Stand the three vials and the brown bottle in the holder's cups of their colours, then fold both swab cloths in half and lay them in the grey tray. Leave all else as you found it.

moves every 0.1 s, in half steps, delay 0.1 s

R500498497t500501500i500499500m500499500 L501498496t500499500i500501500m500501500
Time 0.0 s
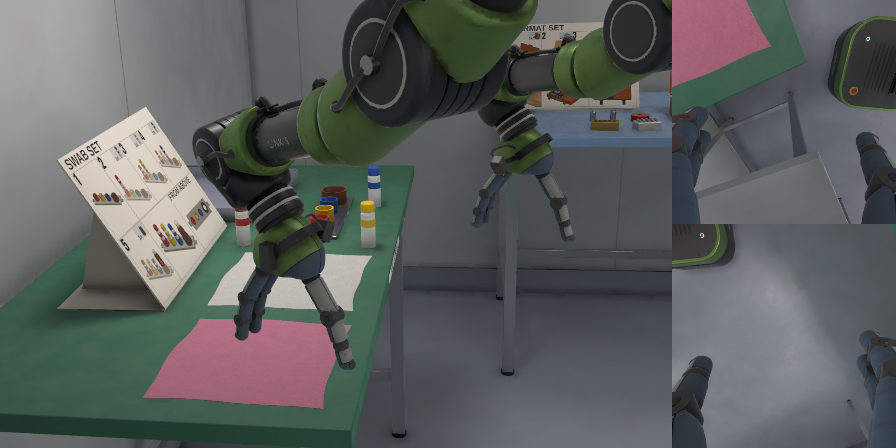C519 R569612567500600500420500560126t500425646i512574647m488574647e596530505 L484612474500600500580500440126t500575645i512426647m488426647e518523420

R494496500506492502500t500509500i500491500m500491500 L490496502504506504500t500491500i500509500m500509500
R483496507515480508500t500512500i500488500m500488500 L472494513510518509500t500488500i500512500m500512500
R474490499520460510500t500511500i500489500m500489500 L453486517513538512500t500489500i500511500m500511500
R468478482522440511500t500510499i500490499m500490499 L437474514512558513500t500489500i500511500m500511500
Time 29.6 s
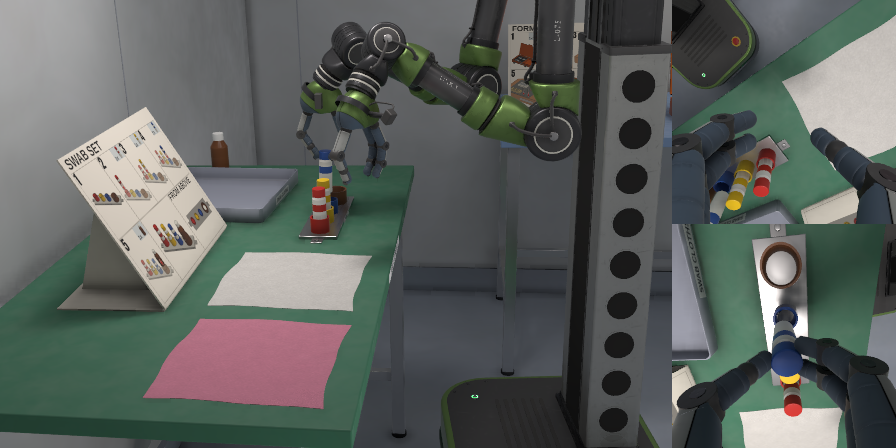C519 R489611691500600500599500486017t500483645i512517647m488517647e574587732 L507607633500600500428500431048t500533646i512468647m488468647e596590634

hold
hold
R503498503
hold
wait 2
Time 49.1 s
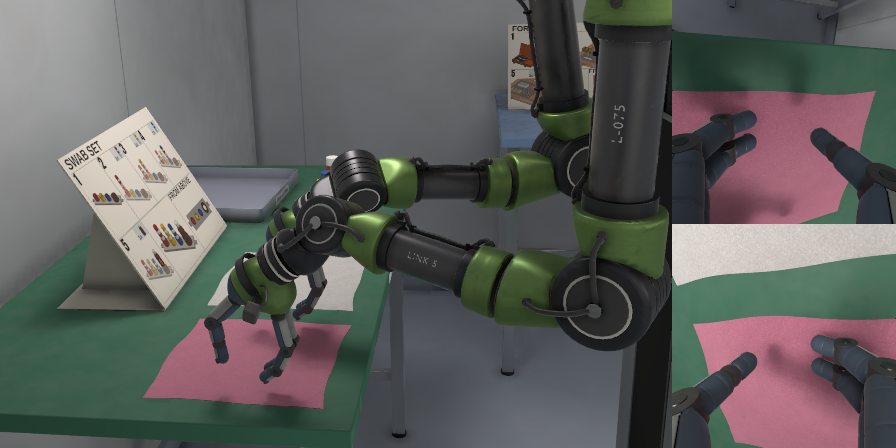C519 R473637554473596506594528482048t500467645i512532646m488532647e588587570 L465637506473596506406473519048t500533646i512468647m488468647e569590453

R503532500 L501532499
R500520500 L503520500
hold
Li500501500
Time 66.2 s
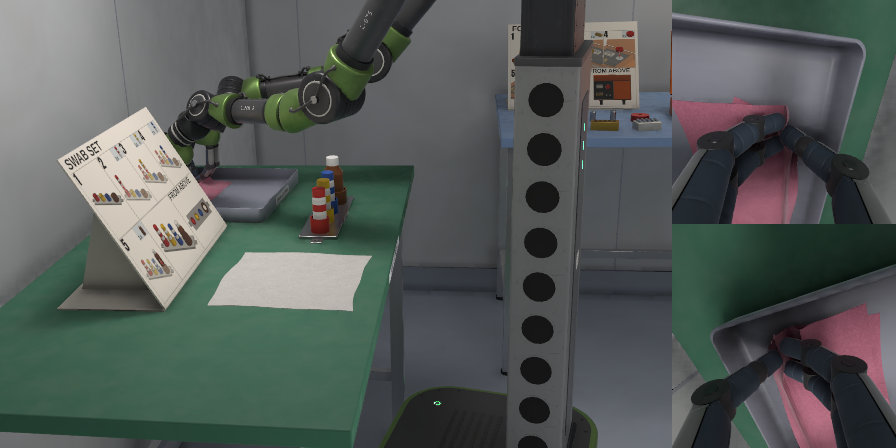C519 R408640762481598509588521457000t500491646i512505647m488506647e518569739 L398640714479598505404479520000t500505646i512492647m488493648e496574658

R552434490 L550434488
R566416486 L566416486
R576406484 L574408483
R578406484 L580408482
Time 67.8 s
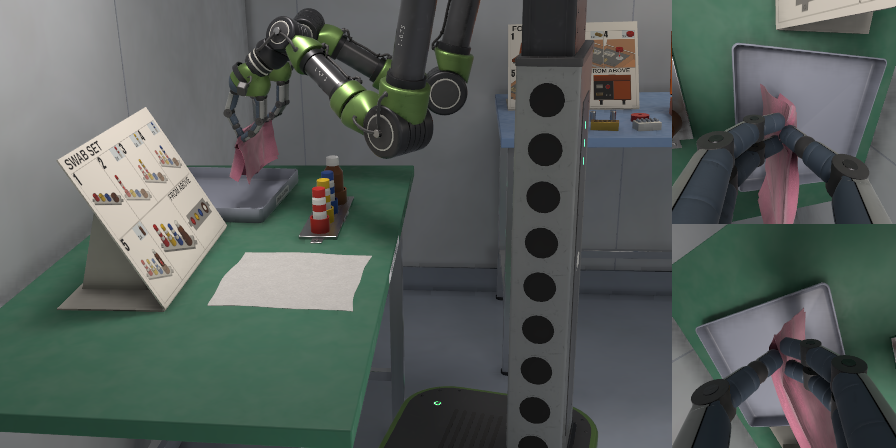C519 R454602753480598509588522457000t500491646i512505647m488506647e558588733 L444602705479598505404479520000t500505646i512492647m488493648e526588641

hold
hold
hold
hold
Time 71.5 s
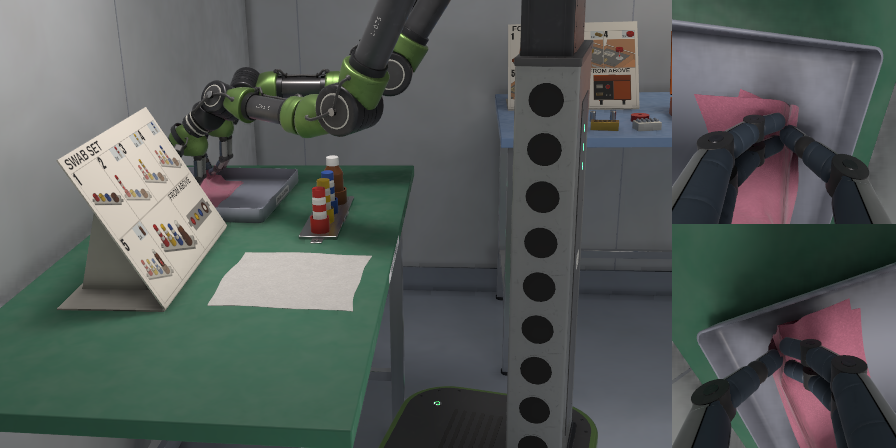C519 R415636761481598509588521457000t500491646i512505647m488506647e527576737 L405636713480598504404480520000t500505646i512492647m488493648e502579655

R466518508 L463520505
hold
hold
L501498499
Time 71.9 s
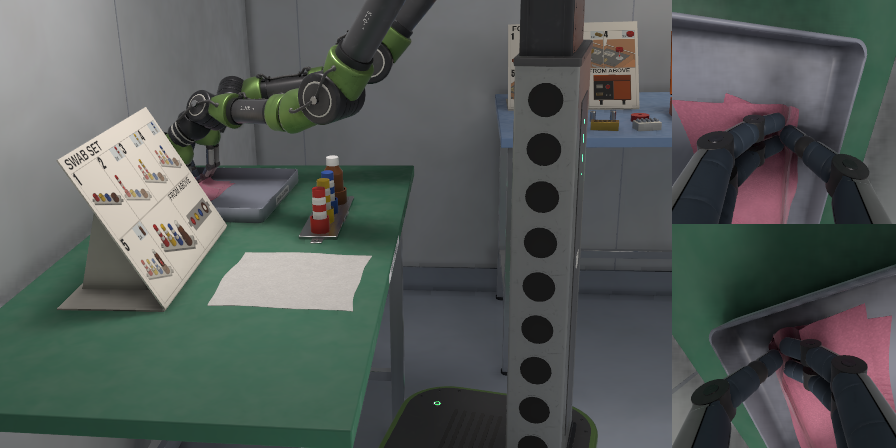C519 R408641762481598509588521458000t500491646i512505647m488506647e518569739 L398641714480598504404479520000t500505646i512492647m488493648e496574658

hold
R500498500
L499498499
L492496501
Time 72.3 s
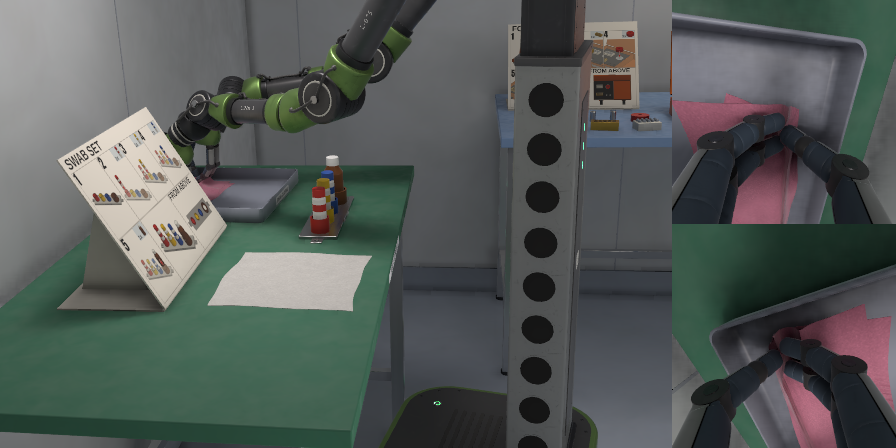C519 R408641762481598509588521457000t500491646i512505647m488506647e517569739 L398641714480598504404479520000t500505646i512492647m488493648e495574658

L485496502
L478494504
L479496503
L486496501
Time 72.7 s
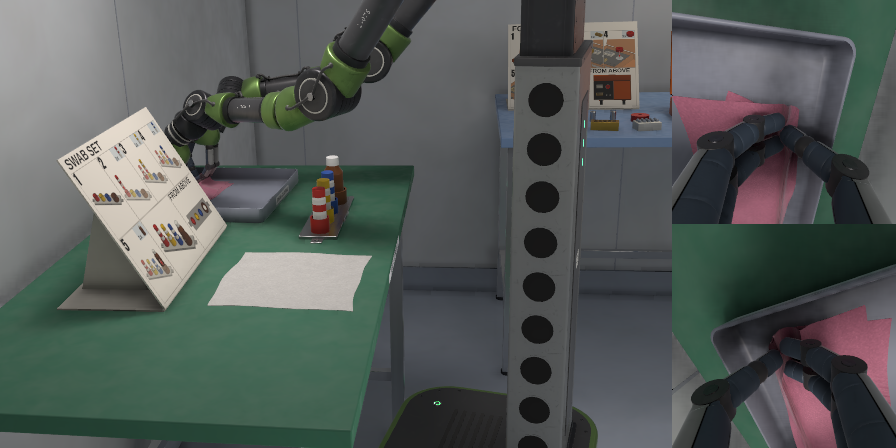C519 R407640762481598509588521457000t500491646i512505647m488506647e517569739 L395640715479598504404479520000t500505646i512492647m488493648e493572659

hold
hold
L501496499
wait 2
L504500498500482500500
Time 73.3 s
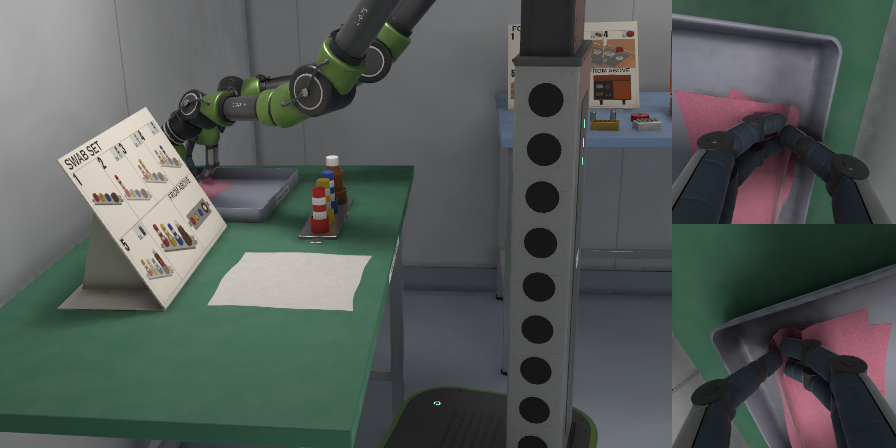C519 R407640762481598509588521457000t500491646i512505647m488506647e517569739 L393640715479598504404479520000t500505646i512492647m488493648e491571660

L508498497500464500500
L511498499500454500500
L511496499500454500500
L507498498499468501500
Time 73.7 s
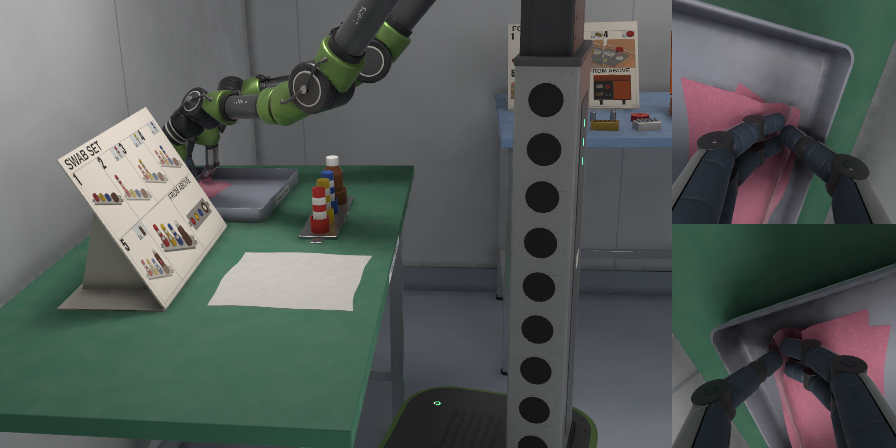C519 R407641762481598509588521457000t500491646i512505647m488506647e517569739 L394640715479598501402479502000t500505646i512492647m488493648e491568664

hold
hold
hold
hold
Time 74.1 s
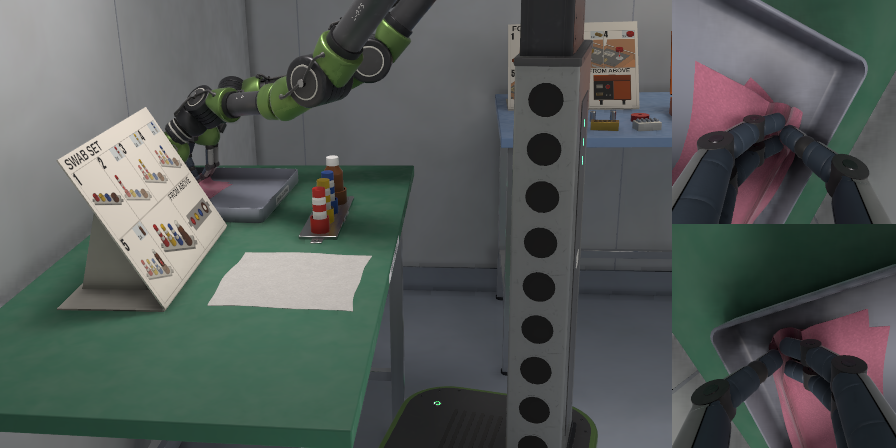C519 R407641762481598509588521458000t500491646i512505647m488506647e517569739 L395640715479598498403479491000t500505646i512492647m488493648e490567666

L497496497499498504500
L492494501501496508500
L487494502501496511500
L489494501499496510500
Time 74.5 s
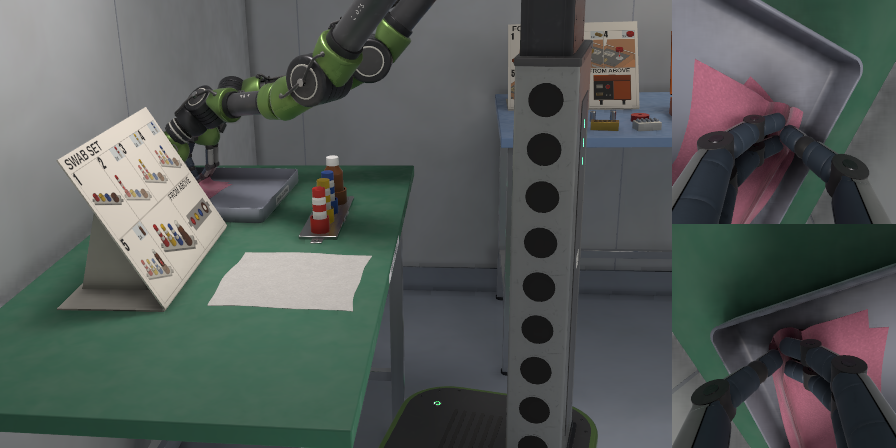C519 R407640762481598509588521458000t500491646i512505647m488506647e517569739 L394640715476597498403476490000t500505646i512492647m488493648e490567666

L493496499
L497496497499498504500
hold
hold
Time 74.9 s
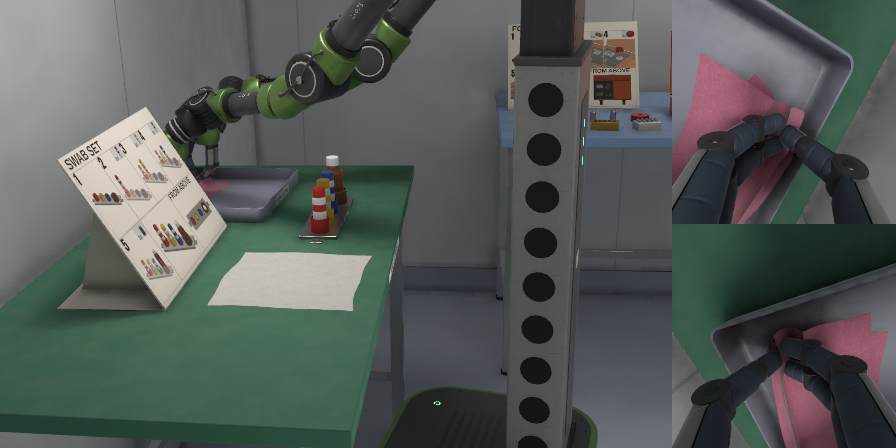C519 R407641762481598509588521458000t500491646i512505647m488506647e517569739 L392639716472596497405472488000t500505646i512493647m488493648e489566667

hold
R517478499 L518480492500502494500
R532456497 L538458488499504489500
R550432491 L559434485500504484500
R562416488 L573418481502506483500
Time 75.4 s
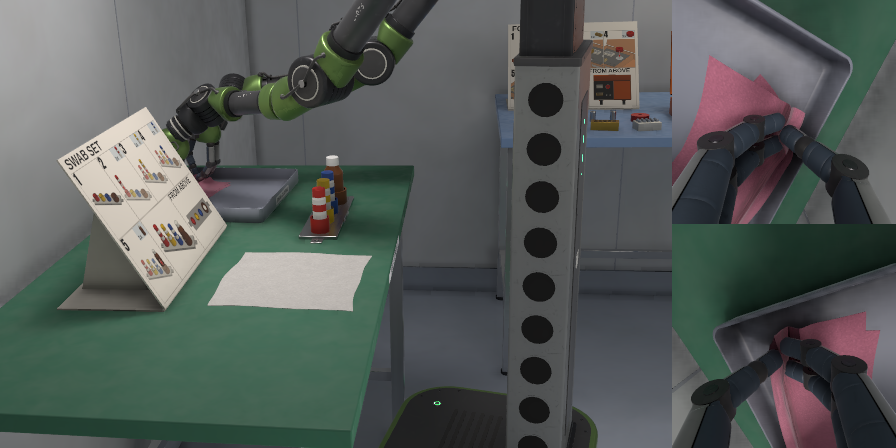C519 R410636762481598509588521457000t500491646i512505647m488506647e523573738 L395636715476597497404475489000t500505646i512493647m488493648e494571664

R570410487 L582412479502506483500
R577410485 L588412479502506483500
R584414484 L594416479502506483500
R591418482 L601420477500506482500
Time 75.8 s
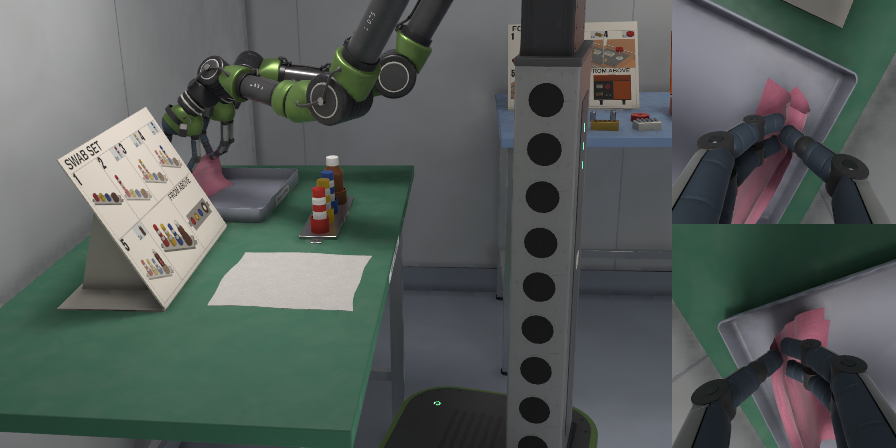C519 R420623760480598509588522457000t500491646i512505647m488506647e532579736 L407623712484599499402484491000t500505646i512493647m488493648e500576659

R599426481 L610430475500506482500
R606440479 L617444473499506483500
R608470478 L616474475
R601502480 L606504477
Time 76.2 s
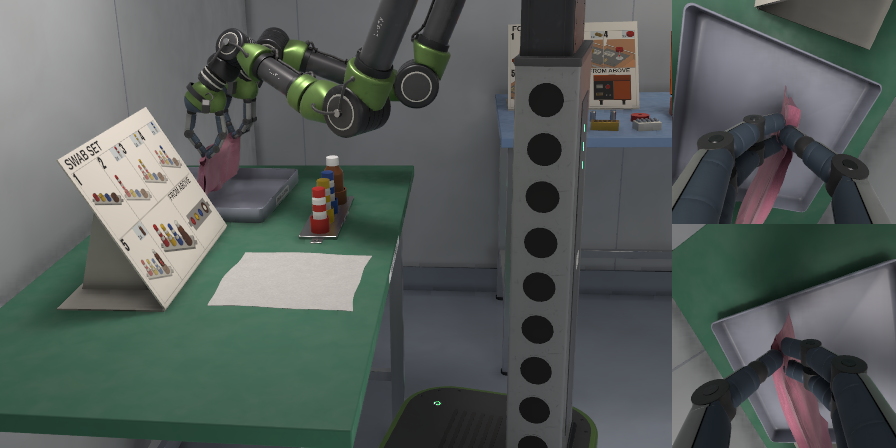C519 R436611756480598509588522457000t500491646i512505647m488506647e545584735 L425611709493600500400493493000t500505646i512493647m488493648e508581654

R571540486 L574542483
R535566494 L535566491
R487576502 L486576501
R450570512 L448570507
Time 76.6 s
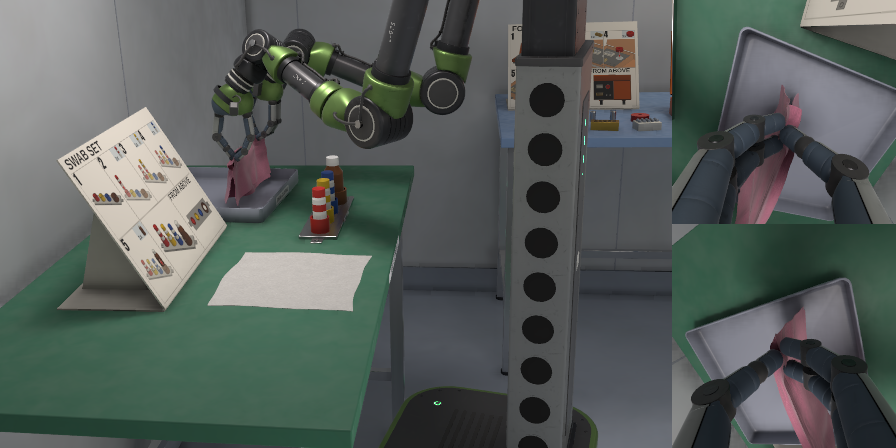C519 R449616754480598509588522458000t500491646i512505647m488506647e558588733 L439617706495600500400495494000t500505646i512493647m488493648e517585648

R422556516 L420554515
R408542520 L408542517
R408536520 L406536518
R410534520 L410534517
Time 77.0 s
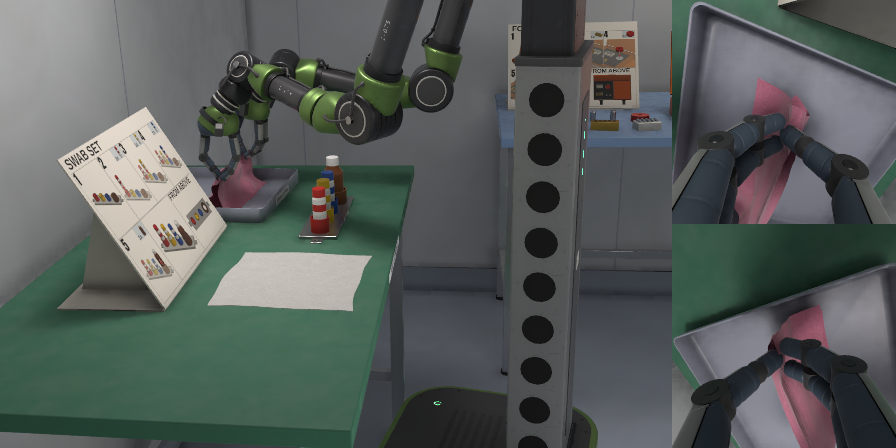C519 R435626756481598509588521457000t500491646i512505647m488506647e545584735 L426627709496600500400496494000t500505646i512493647m488493648e508581654

R419536516 L417536515
R423536515 L421536513
R429538514 L426540512
R430540516 L428540511
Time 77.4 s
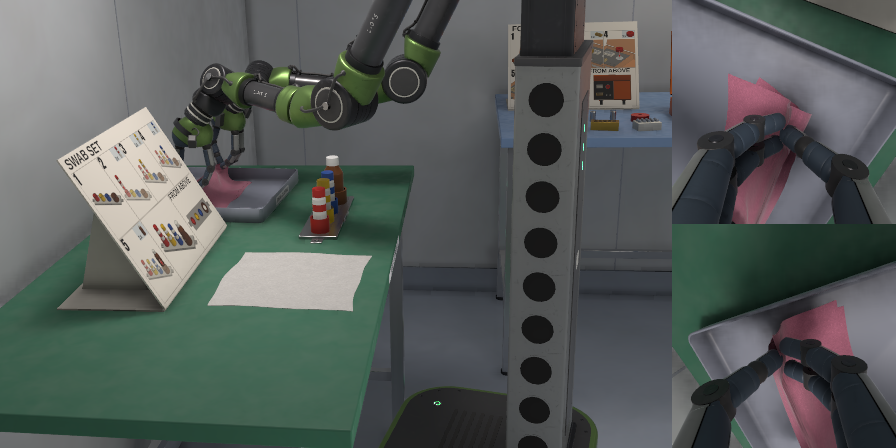C519 R423632759481598509588521457000t500491646i512505647m488506647e535580736 L413632711496600500400496494000t500505646i512493647m488493648e500576658

R437538514 L434540511
R446534513 L445534510
R466520508 L466522505
hold
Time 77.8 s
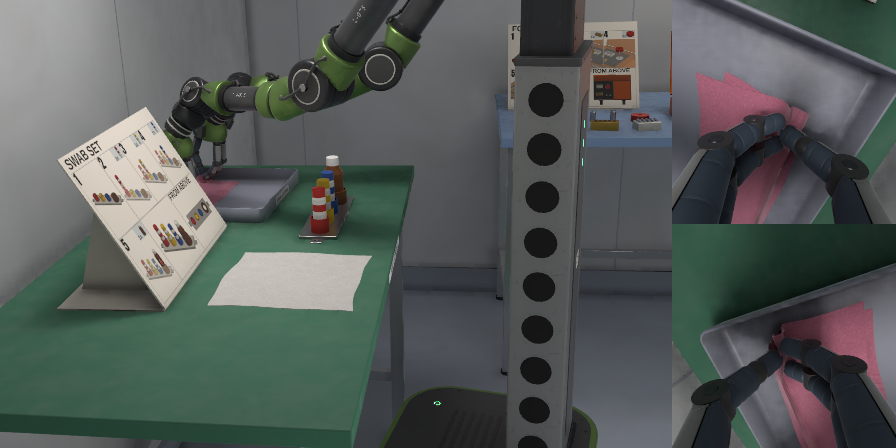C519 R411639761481598509588521457000t500491646i512505647m488506647e522572738 L401639714496600500400496494000t500505646i512493647m488493648e490568664

R499500501 L497500497
hold
hold
hold
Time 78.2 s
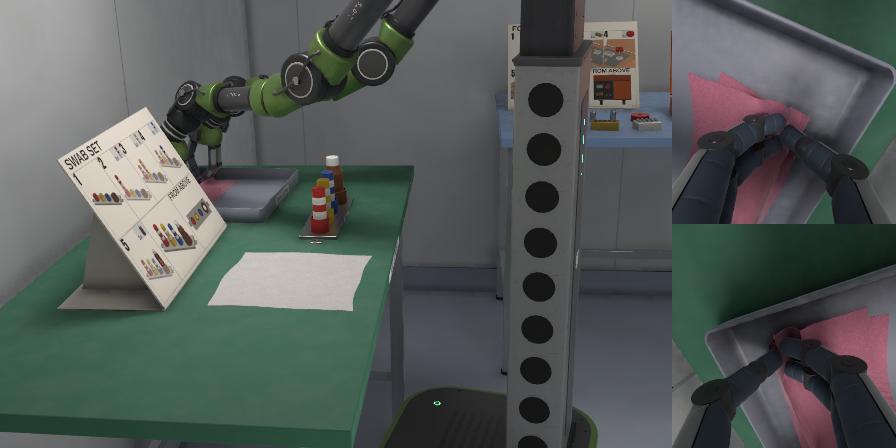C519 R409640762481598509588521458000t500491646i512505647m488506647e519570738 L399641714496600500400496494000t500505646i512493647m488493648e487566665

Rt500515493 L501498499t500486493i500511495
R503496500t500506496i500498498m500497498 L501496499t500495496i500503497m500504497
R503494500t500489499i500515500m500514500 L503494497t500514499i500487499m500488499
R503492500t500478500i500523500m500519500 L503494497t500527500i500480500m500482499
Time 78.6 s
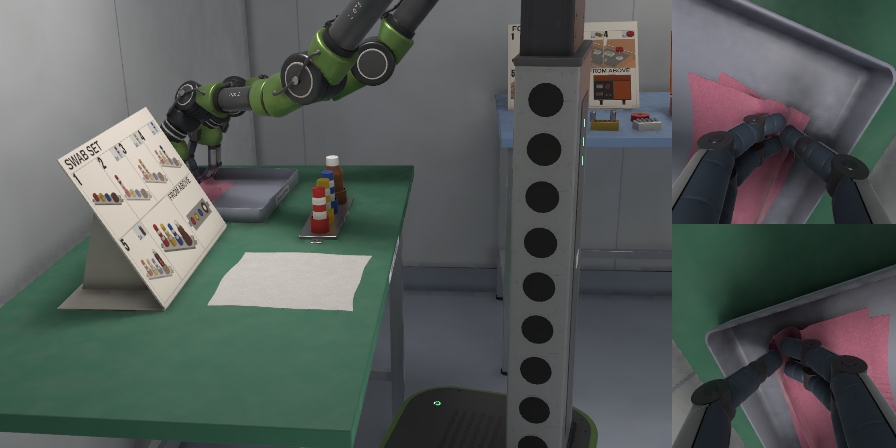C519 R409640762481598509588521457000t500490645i512506646m488507647e520571738 L399640714496600500400496494000t500505645i512492646m488492647e487566665

R501492499t500476500i500522500m500522500 L503494497t500527501i500477501m500478500
R501488499t500485500i500519500m500517500 L503488500t500517500m500483500
R501472499t500494500i500509500 L503472500501502499500
R504450498 L506448500501506499500
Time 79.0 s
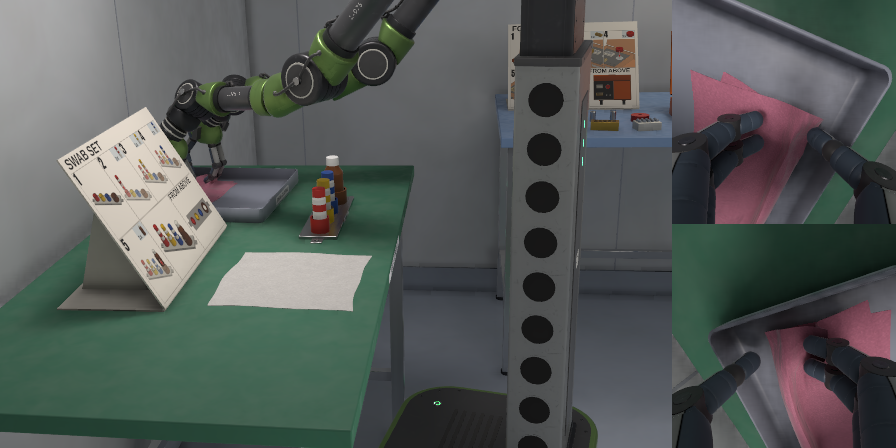C519 R409639762481598509588521457042t500468645i512528646m488527647e520571738 L399640714496600500400496495042t500531646i512471647m488473647e488566665

R520418496500498500500 L518416495500518500500
R541396490 L541394490500534500500
R576396484498496496500 L576396484500546500500
R606410477497496492500 L608412478499552499500
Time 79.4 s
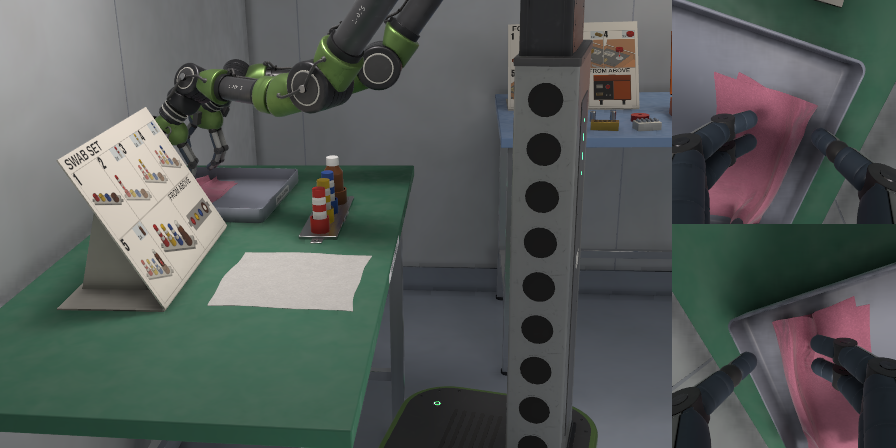C519 R413625761481598509588521458048t500467646i512532646m488532647e527576737 L403625713496600501400496507048t500533645i512468647m488468647e494573659

R630436474494496486500 L632438472500550497500
R643458469492496482500 L642458466498542496500
R645478455492498479500 L647476452498530496500
R642490439490498478500 L644490438497520495500
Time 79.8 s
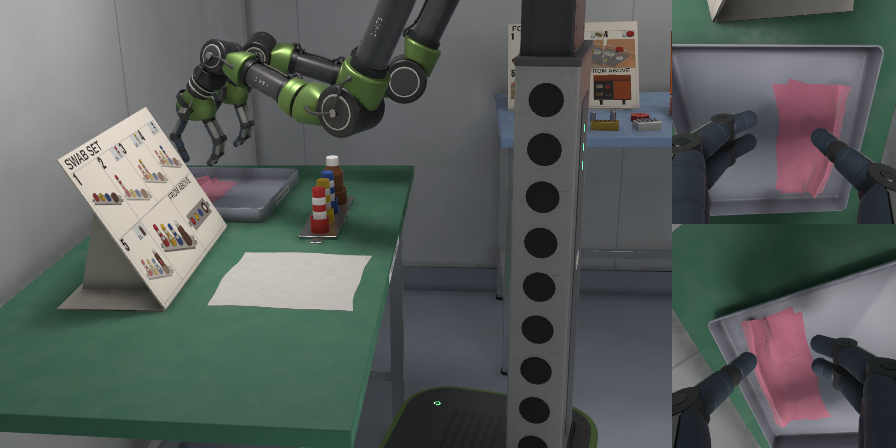C519 R434615756487599505590514460048t500467646i512532646m488532647e543584735 L424615708497600501406497534048t500533645i512468647m488468647e511583649

R637502427492500479500 L640502426
R627510426493500483500 L629510424498506496500
R606512441495500488500 L607512440
R580510461 L580510461
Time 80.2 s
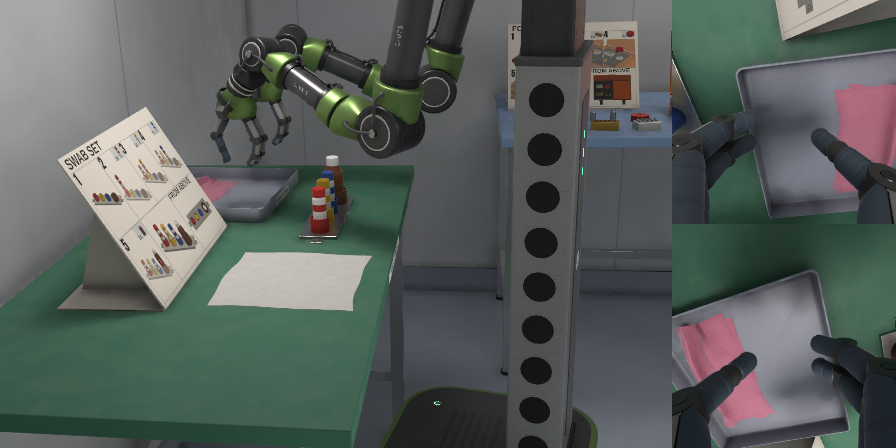C519 R455614746497600501591503460048t500467646i512532646m488532647e554587733 L445614698498600500408498540048t500533645i512468647m488468647e525588639

R547506480 L546506482500500497500
L521504494
hold
hold
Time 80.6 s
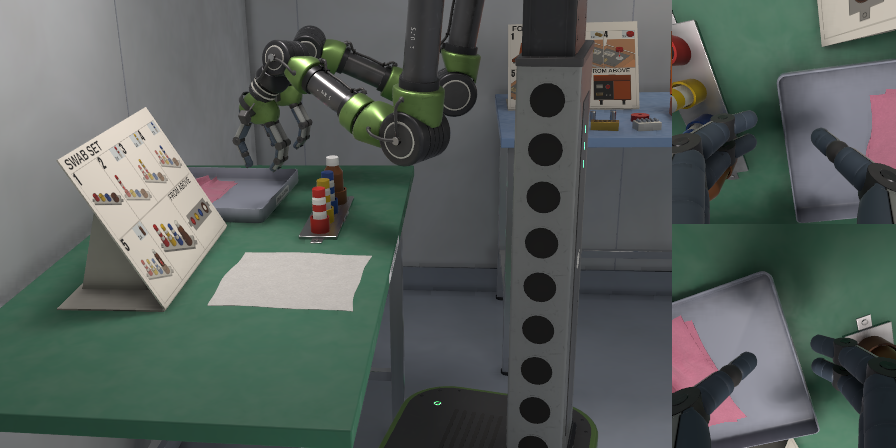C519 R465616741500600500592500460048t500467646i512532646m488532647e563589732 L455616693499600500409499541048t500533645i512468647m488468647e533589632

hold
hold
hold
hold
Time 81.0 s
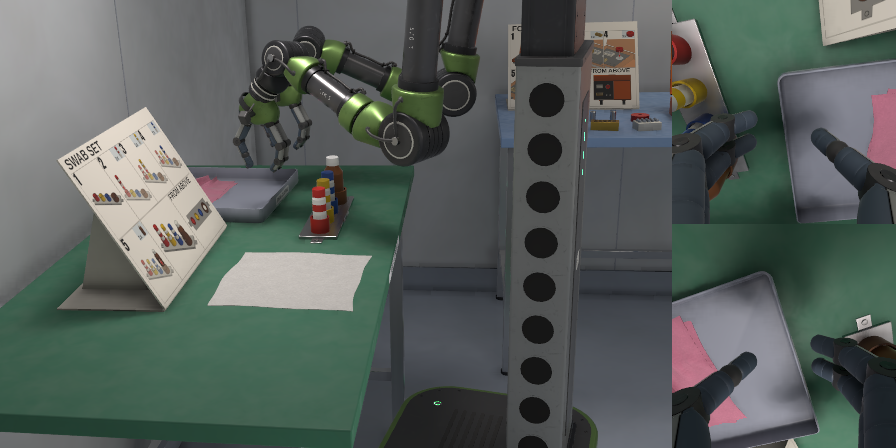C519 R465616741500600500592500460048t500467646i512532646m488532647e563589732 L455616693500600500409500541048t500533645i512468647m488468647e533589632

L503500500
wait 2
B499503501
B497510504
B493521509
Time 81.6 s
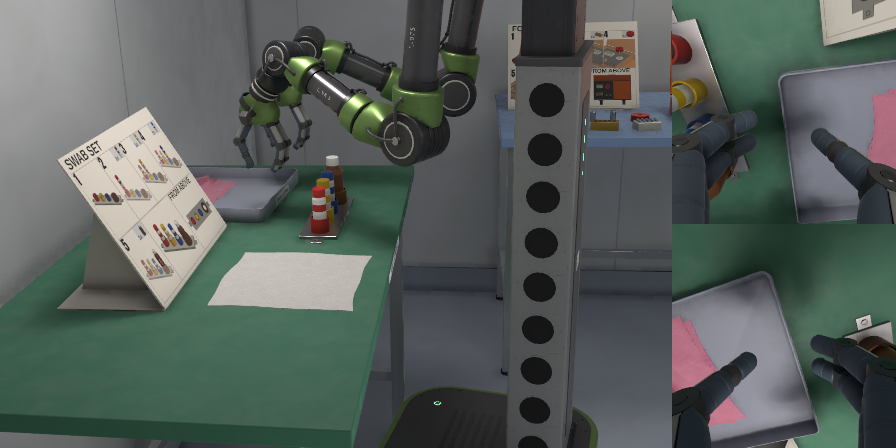C519 R465616741500600500592500460048t500467646i512532646m488532647e563589731 L455616693500600500409500541048t500533645i512468647m488468647e533589632

B490533515
B486543519
B484551523
B481558526
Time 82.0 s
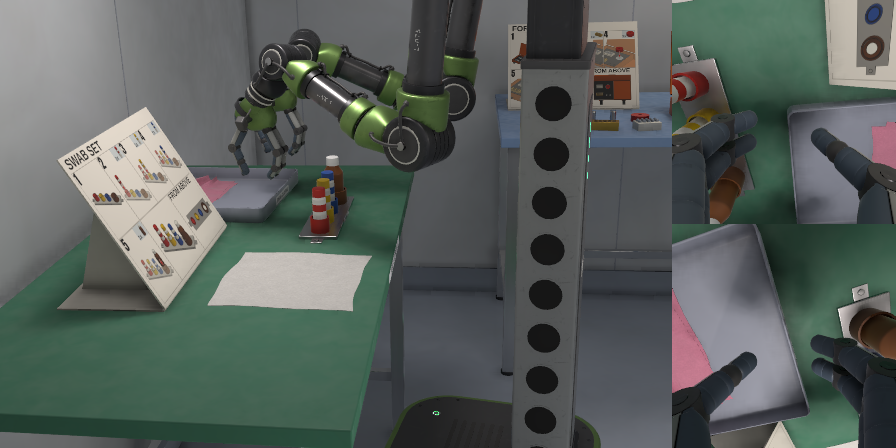C519 R462616724500600499593500463048t500467646i512532646m488532647e560589718 L454616676500600500407500537048t500533645i512468647m488468647e534590617

B480562528
B479563528
B479563528
B479562528
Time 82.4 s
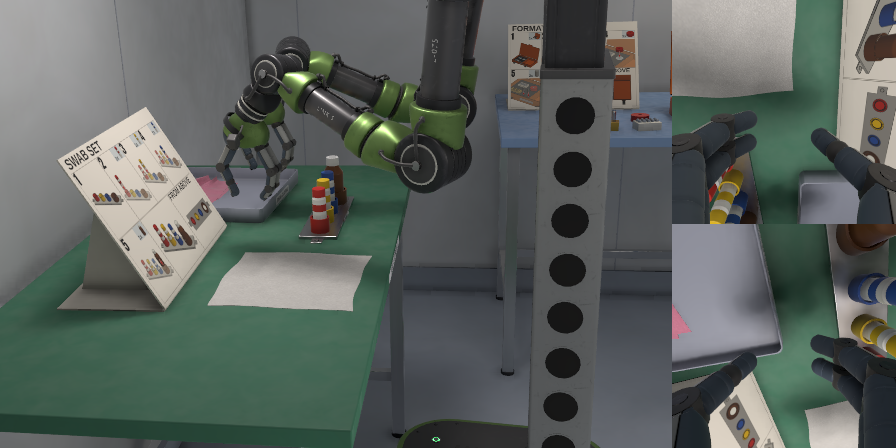C519 R457616682500600500596500472048t500467646i512532646m488532647e555589682 L454616633500600500404500529048t500533645i512468647m488468647e539589579

B481558526
B483551523
B486543520
B489534516
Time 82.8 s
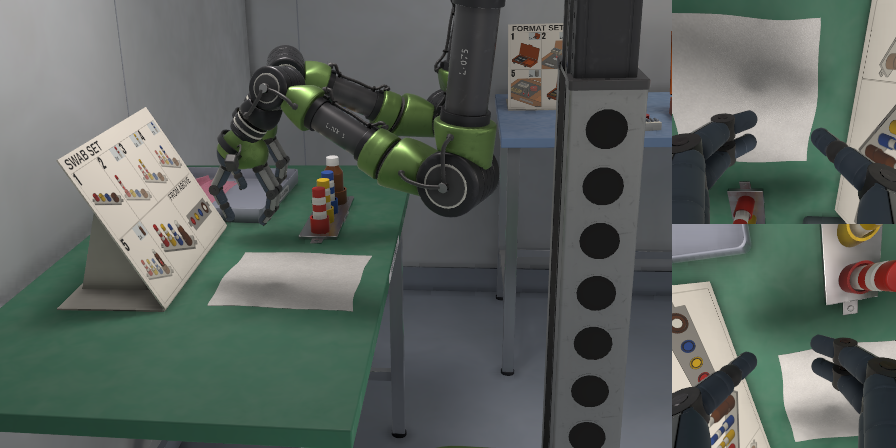C519 R456616648500600500598500479048t500467646i512532646m488532647e554589657 L457616599500600501402500521048t500533645i512468647m488468647e545589553

B493523511
B496512505
hold
hold
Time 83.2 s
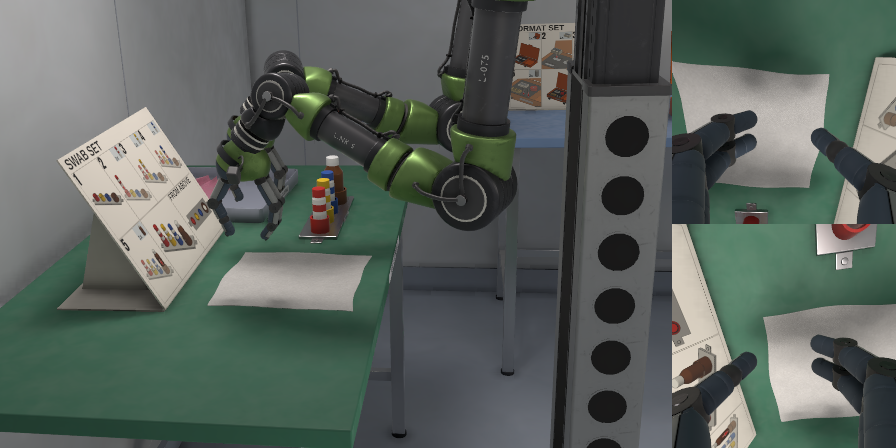C519 R457616636500600500598500482048t500467646i512532646m488532647e554589649 L458616587500600501402500519048t500533645i512468647m488468647e547589546

hold
hold
hold
R522506493502500504500 L524512492502500507500
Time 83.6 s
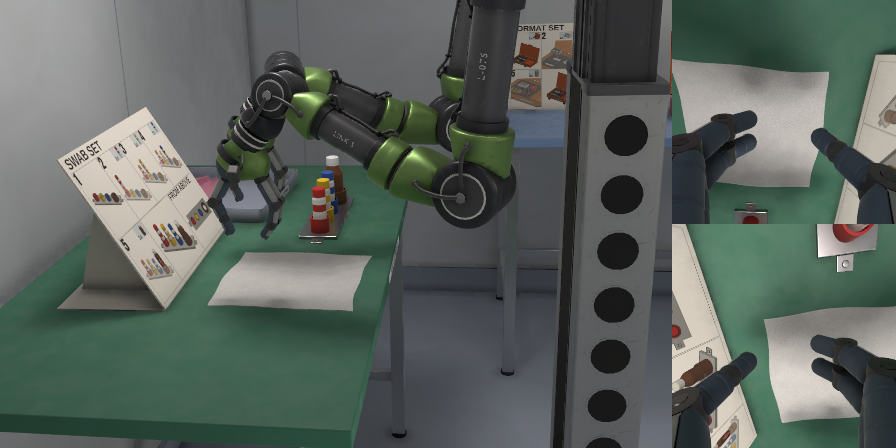C519 R457616637500600500598500482048t500467646i512532646m488532647e554589650 L458616588500600500402500519048t500533645i512468647m488468647e547589546

R543516490502500510500 L547526486504498517500
R578530484504500520500 L581546478506498529500
R605538478505498528500 L602556473507496538500
R623546476506498532500 L600554474505498537500
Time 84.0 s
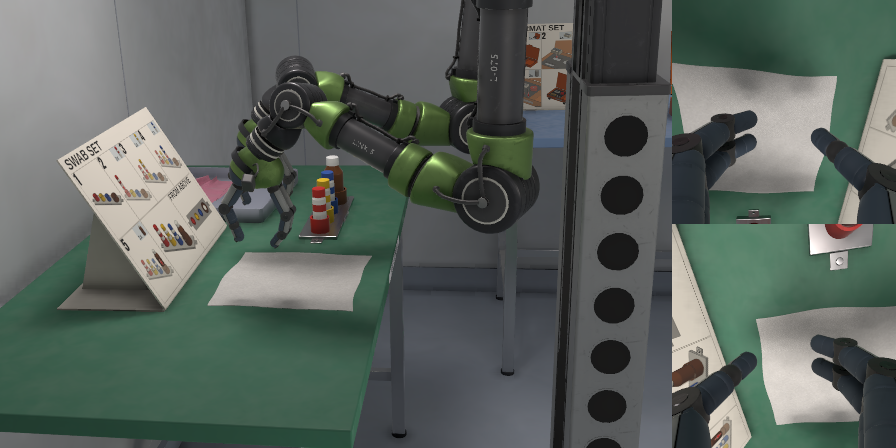C519 R464619635493600501598507482048t500467646i512532646m488532647e570590653 L466621585489599502402489517048t500533645i512468647m488468647e565589535

R623546476505498531500 L580542480506500529500
R599540481504498525500 L545524489504500517500
R570530487503498518500 L518512495
R538518493502498510500
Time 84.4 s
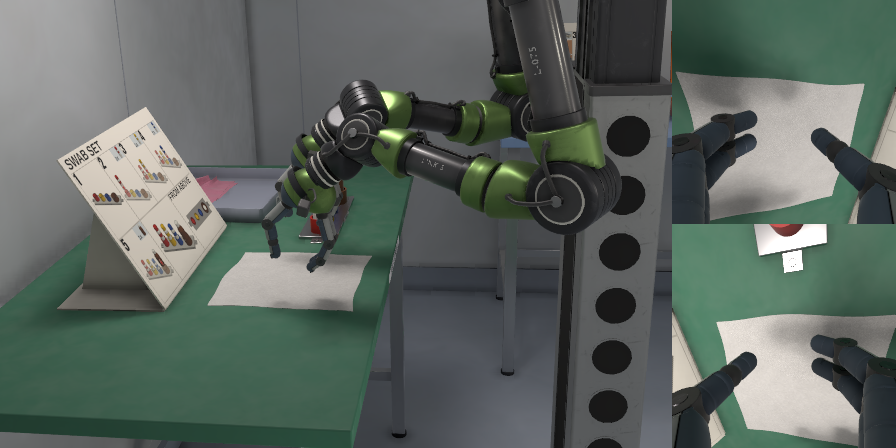C519 R482626631477597504596523483048t500467646i512532646m488532647e589587663 L478628582474596505405473516048t500533645i512468647m488468647e577585524

L499502499500500500500
hold
L501500499
hold
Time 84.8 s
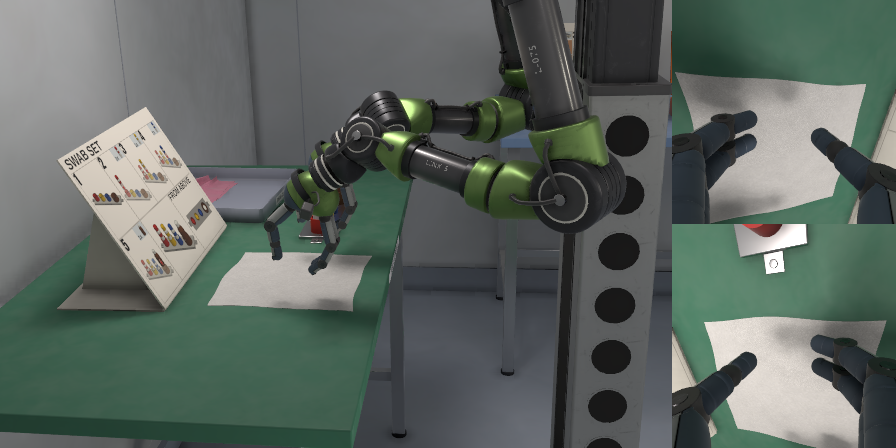C519 R487628630473596505595528484048t500467646i512532646m488532647e593585667 L478628582473596505405472516048t500533645i512468647m488468647e578584523

R501502499 L501502499
R497518497 L497516497
R491534495 L490534494
R488546492 L485546492
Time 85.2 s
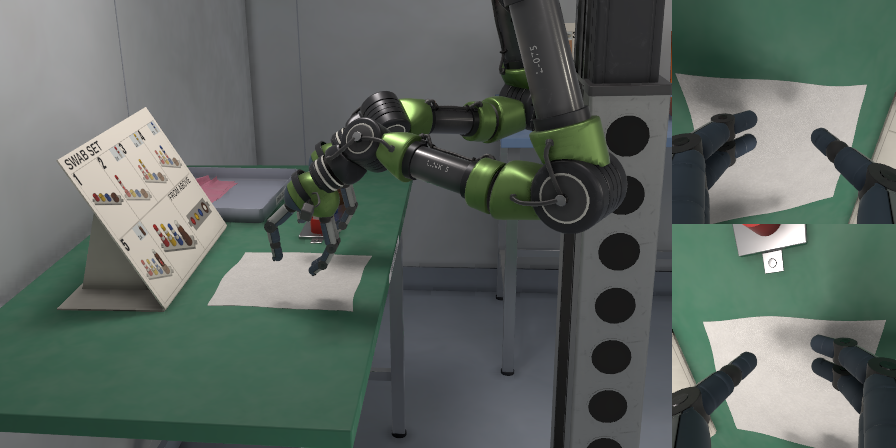C519 R486630630473596505595528484048t500467646i512532646m488532647e593585667 L478630582473596505405472516048t500533645i512468647m488468647e578584524

R487550491 L487552491
R493550493 L491550492499500501500
R497546497 L496544496
R500532500499502501500 L499532499
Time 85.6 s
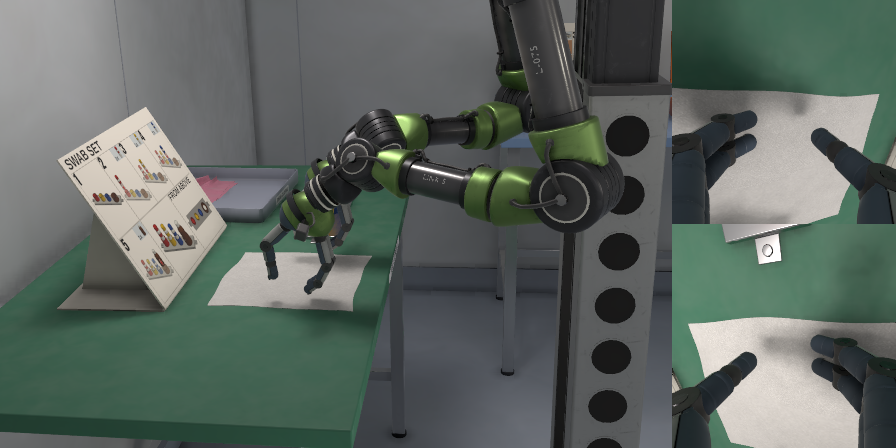C519 R484638629473596505595527484048t500467646i512532646m488532647e591586666 L476638580473596505405472516048t500533645i512468647m488468647e578585525

R500520500 L500520500
hold
R500504500 L500504500
R490504502 L490502502
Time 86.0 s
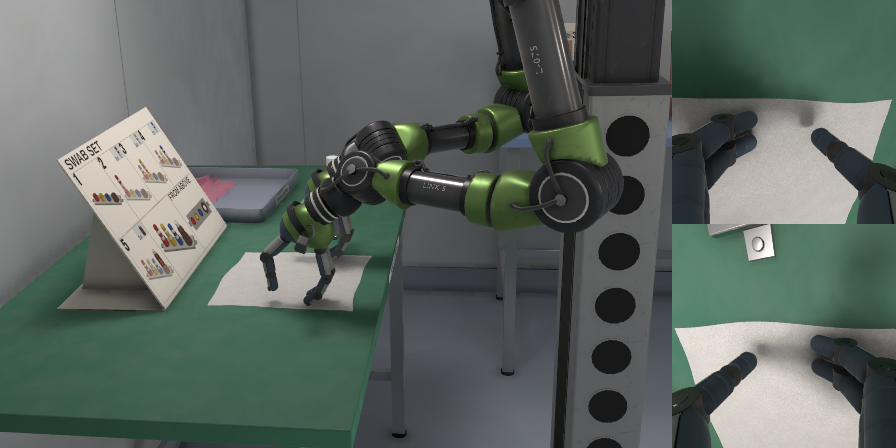C519 R484641629473596505595528483047t500467646i512531646m488532646e591586666 L476641580472596504405472516047t500533645i512469646m488469646e578585525

R480502504 L482502503
R472504505i500501501 L473502506
R469504505 L469504505
R469504505i500498501 L469504505
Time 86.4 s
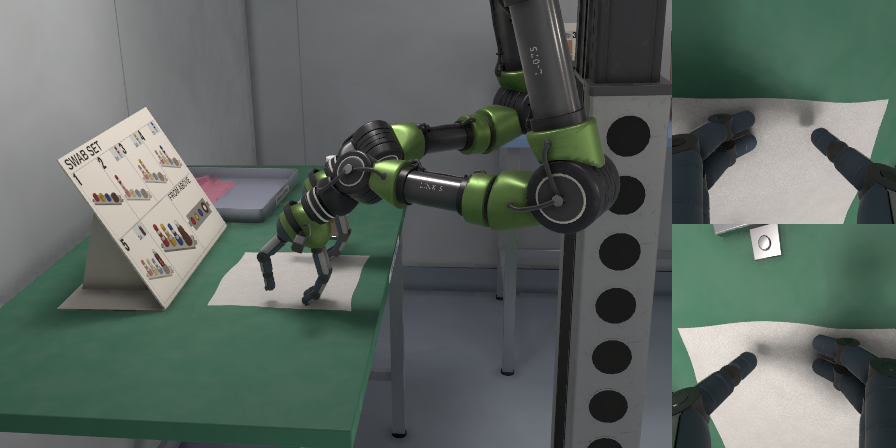C519 R482641629473596505595527483050t500467646i512536646m488533647e589586664 L473641581473596504405472516049t500533645i512466647m488468646e576586528

R468506506i500495501 L469504505i500503500
Ri500493500 L476504503i500504500
R485508505500500497500i500492500 L485506502500500497500i500505500
R488510505496500475500i500491500 L486508501495500472500i500505500
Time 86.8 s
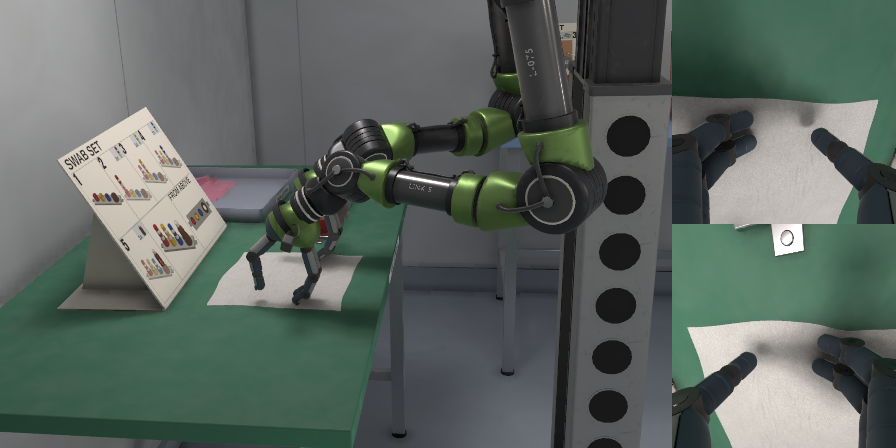C519 R478641630474596505595527483051t500467646i512537646m488532647e586587662 L469641581473596504405473516049t500533645i512465646m488468646e573587530

R485512505491500452500i500491500 L486510501493500451500i500506500
R486510501492498455500i500492500 L486508504493500454500i500505501
R492504501
Li500499500
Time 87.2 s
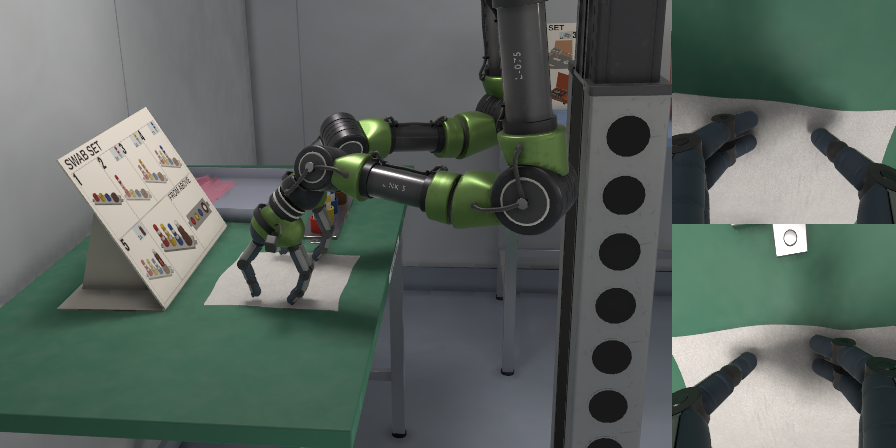C519 R477643630494600501598506482047t500467646i512530647m488533647e578589656 L468643581493600501402493516047t500533645i512470646m488468646e565589537

Ri500501500
hold
R501498499i500504500 Li500499500
hold
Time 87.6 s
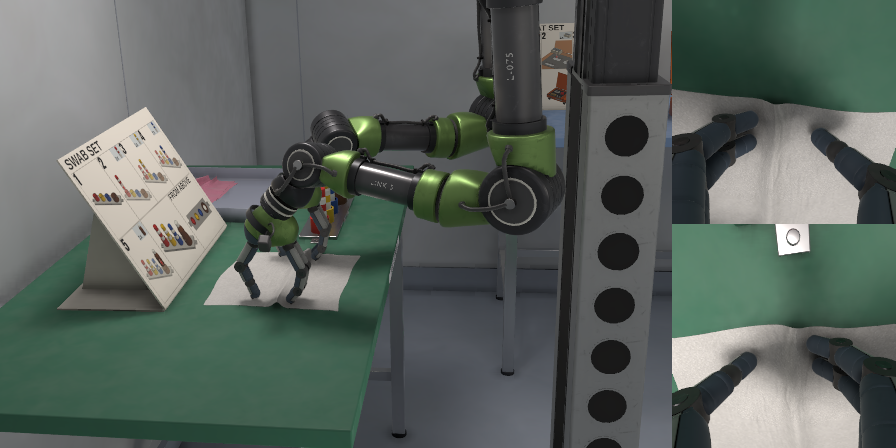C519 R477643630497600501598503483047t500467646i512529647m488532647e577589656 L468643582497600500401497516047t500533645i512469647m488468646e563589538

hold
R499500499 L499500501
hold
hold
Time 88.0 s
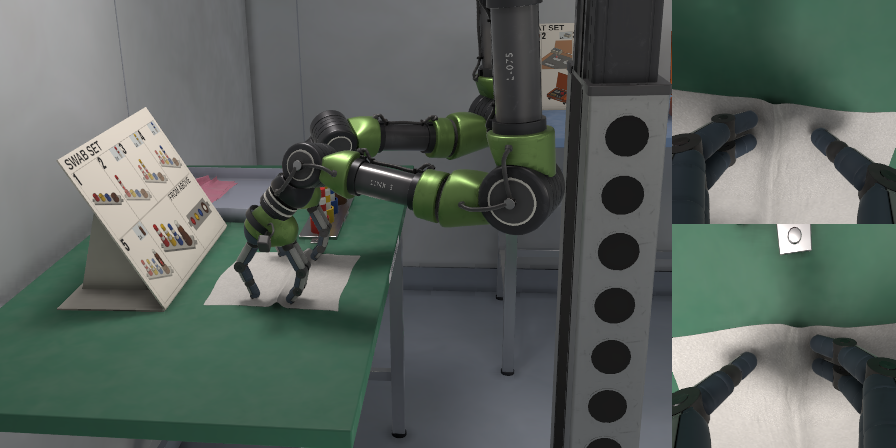C519 R476643630497600500598503483048t500467646i512531647m488532647e576589656 L468643582497600500401497516048t500533645i512469647m488468646e563589538

L501498499
hold
hold
R506496500505502528500 L507498498505500528500
